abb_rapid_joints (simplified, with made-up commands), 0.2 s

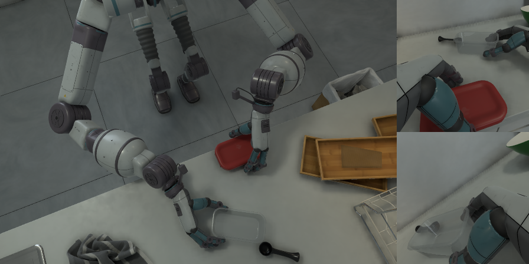R joints 80 40 -40 99 -152 42 -77, 943 -141 23, 49 77 -42, 85 -53 2, 72, tips 21 12 154, 30 104 155, 9 104 154. L joints 83 29 -36 117 42 -89 61, 751 20 27, 0 -42 -91, -100 0 0, 111, tips 22 8 154, 30 -124 155, 6 -124 154. Torso joints 278. Camera 997 -241 1048, -33 14 -93, 38 93 0
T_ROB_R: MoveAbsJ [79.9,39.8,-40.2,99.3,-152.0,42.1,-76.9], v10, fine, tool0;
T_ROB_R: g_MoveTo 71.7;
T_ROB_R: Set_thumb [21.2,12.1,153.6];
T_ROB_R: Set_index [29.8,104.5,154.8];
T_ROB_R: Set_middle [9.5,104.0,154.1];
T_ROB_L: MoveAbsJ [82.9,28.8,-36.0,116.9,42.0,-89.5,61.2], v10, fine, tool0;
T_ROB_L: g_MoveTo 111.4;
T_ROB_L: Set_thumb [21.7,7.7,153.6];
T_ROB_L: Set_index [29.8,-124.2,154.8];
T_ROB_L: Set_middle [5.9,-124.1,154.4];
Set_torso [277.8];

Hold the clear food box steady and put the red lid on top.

T_ROB_R: MoveAbsJ [80.1,39.7,-40.8,98.6,-150.4,42.5,-77.2], v40, fine, tool0;
T_ROB_R: g_MoveTo 56.8;
T_ROB_R: Set_thumb [21.4,19.9,153.4];
T_ROB_R: Set_index [29.7,98.0,154.7];
T_ROB_R: Set_middle [5.5,99.5,154.6];
T_ROB_L: MoveAbsJ [82.9,28.9,-35.9,116.8,42.2,-89.5,61.1], v10, fine, tool0;
T_ROB_L: g_MoveTo 98.4;
T_ROB_L: Set_thumb [21.7,1.1,153.7];
T_ROB_L: Set_index [29.8,-115.8,154.8];
T_ROB_L: Set_middle [5.9,-115.2,154.4];
